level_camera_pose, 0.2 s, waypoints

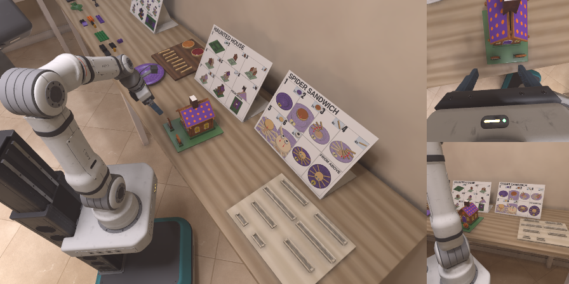R -274 730 786, 30 94 17, 47 1 -88, 90. Base. Camera 912, -4 78 62, 100 5 0
R432683446530594517547501412090 B500500500

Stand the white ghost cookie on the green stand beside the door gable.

R431677445529594517547501412090 B499500500
